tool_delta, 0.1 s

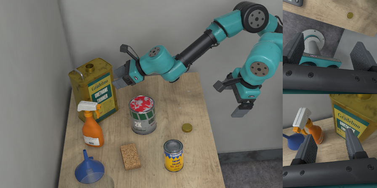R -167 992 1270, -88 48 6, 5 -3 100, 58. L 217 868 971, -34 92 21, -17 -28 94, 94. Camera 1259, -5 65 76, 100 8 0

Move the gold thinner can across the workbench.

R532536521493508504500 L500500500
